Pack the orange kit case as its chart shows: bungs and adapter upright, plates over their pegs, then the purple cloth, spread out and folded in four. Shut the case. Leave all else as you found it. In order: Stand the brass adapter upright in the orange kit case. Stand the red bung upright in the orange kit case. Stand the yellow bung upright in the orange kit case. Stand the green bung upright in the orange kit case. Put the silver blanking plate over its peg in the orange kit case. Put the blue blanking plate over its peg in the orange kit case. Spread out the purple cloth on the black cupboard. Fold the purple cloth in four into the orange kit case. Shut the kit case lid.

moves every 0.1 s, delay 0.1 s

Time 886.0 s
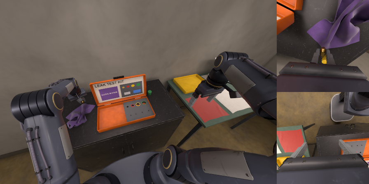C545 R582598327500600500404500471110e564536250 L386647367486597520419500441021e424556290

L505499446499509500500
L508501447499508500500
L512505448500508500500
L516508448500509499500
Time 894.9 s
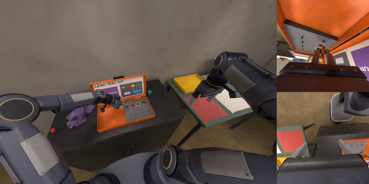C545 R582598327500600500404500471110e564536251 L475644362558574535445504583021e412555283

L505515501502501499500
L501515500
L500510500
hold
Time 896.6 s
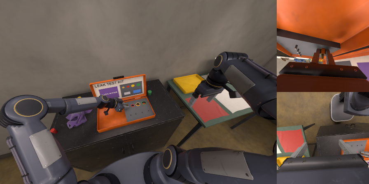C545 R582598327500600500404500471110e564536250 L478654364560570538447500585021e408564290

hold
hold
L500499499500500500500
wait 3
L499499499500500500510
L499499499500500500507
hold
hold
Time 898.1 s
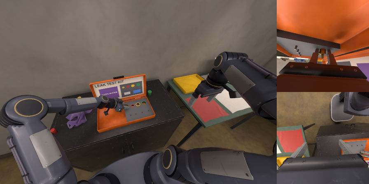C545 R582598327500600500404500471110e564536251 L478654364560570538447500585028e408565291

L490482493499500501503
L480480489498499502500
L470484486497498503508
L459489482495497505500
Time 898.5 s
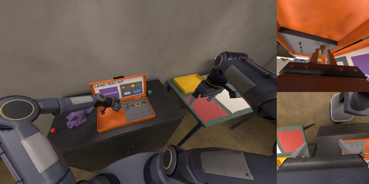C545 R582598327500600500404500471110e564536251 L472648361558572537446500584028e408560285

L450492479493496507512
L445494477492495508500
L444494477493495508505
L443494476492495508500
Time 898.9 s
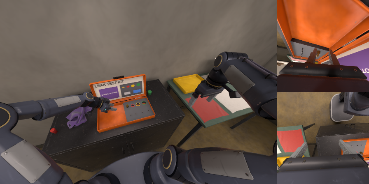C545 R582598327500600500404500471110e564536251 L452645353549580533441502581045e407552274

L443494476492495508504
L445494477492495508500
L445494477493495508503
L446494477493496508500
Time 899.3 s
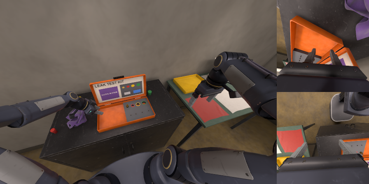C545 R582598327500600500404500471110e564536251 L429643343538589527435504576052e406547263

L444493476492495509500
L444493476492495509500
L445493477493495508500
L446494477493496508500
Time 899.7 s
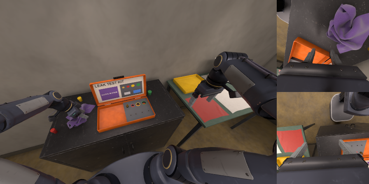C545 R582598327500600500404500471110e564536251 L406640334525595520429504571052e406545257

L445493476492495508500
L445493476492495508500
L444493476492495508500
L446493477493495508500
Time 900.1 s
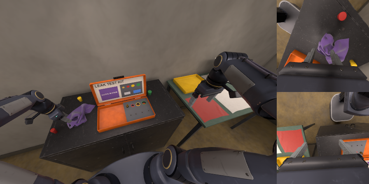C545 R582598327500600500404500471110e564536251 L383637324513599511424503565052e405545254

L446493476493495508500
L451497478493496508500
L459503482494496507500
L475510488
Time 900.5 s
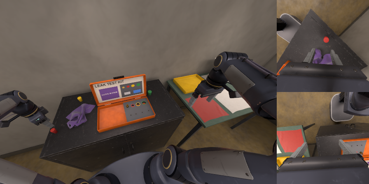C545 R582598327500600500404500471110e565536251 L362636315502600501420501560052e403546255

L487514494499499502500
L497511498
hold
hold
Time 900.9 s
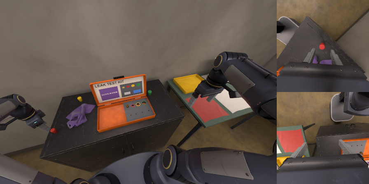C545 R582598327500600500404500471110e565536251 L357641313500600499419500559052e401549258

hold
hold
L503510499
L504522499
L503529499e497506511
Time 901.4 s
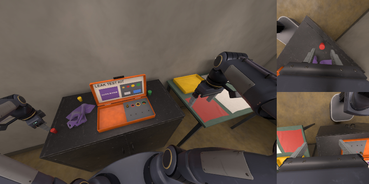C545 R582598327500600500404500471110e565536251 L357642313500600499419500559052e400549258

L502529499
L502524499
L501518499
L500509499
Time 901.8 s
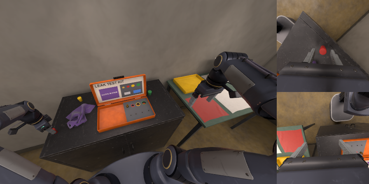C545 R582598327500600500404500471110e565536251 L358654313500600499419501559052e399552262

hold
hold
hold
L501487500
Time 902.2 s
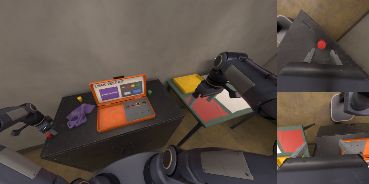C545 R582598327500600500404500471110e565536251 L358656313500600499419500559052e398553263

L500474499
L498465493501500500500
L495466487
L494473483
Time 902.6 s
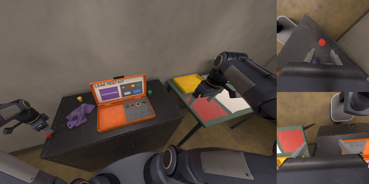C545 R582598327500600500404500471110e564536251 L357646311500600500419500559052e400550259

L493482483
L496492488
hold
hold
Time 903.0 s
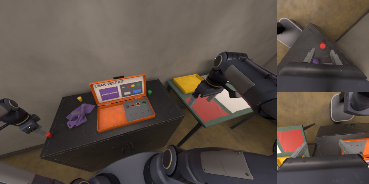C545 R582598327500600500404500471110e565536251 L355640306500600500419500559052e402547254

L500499500
hold
L500501499
L501511499
L500523499
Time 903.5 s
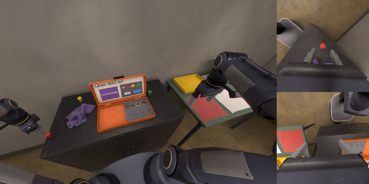C545 R582598327500600500404500471110e565536251 L355640306500600500419500559052e402547254

L500530499
L500531499
L501525499
L501517499
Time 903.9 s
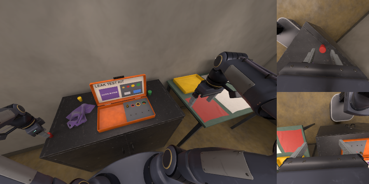C545 R582598327500600500404500471110e565536251 L355651306500600500419500559052e399550257

L500508499
hold
hold
L501499499
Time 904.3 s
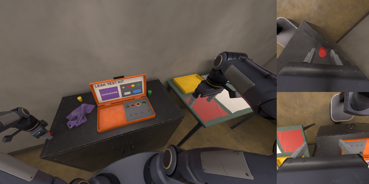C545 R582598327500600500404500471110e565536251 L355656306500600500419500559052e397551259

hold
hold
L501499499500499500466
hold
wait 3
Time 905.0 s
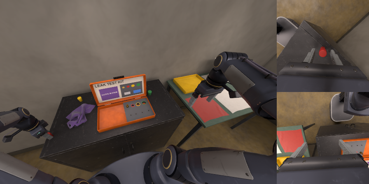C545 R582598327500600500404500471110e565536251 L355656306500600500418500558048e397551259

hold
hold
hold
L500493499
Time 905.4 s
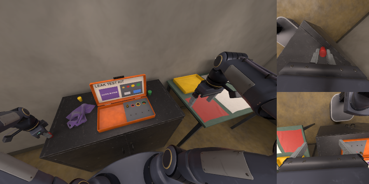C545 R582598327500600500404500471110e565536251 L355656306500600500418500558023e397551259

L500482499
L503473501501501500500
L509470503
L520474508500503500500
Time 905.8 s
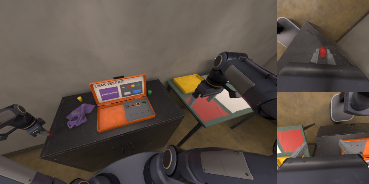C545 R582598327500600500404500471110e565536251 L356649307500600501419500558023e399549257

L533481514500505500500
L544488519500506500500
L549491521500507500500
L551492522500507500500
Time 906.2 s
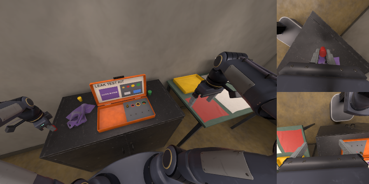C545 R582598327500600500404500471110e565536251 L370642313500600501423499564023e405545254

L550493521500507500500
L551493522500507500500
L551493522500507499500
L550494521500507499500
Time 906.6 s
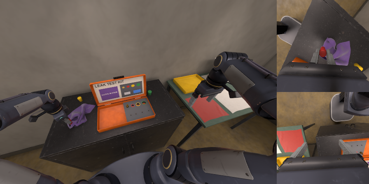C545 R582598327500600500404500471110e564536251 L390639323499600501430499571023e409543256

L550495521500507500500
L550496521500507500500
L550496521500507500500
L551497522500508499500
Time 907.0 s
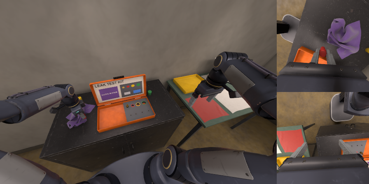C545 R582598327500600500404500471110e564536251 L411637332500600500437500578023e413543261

L549498521500507500500
L549499521500507500500
L551499521501507500500
L551500521501507499500
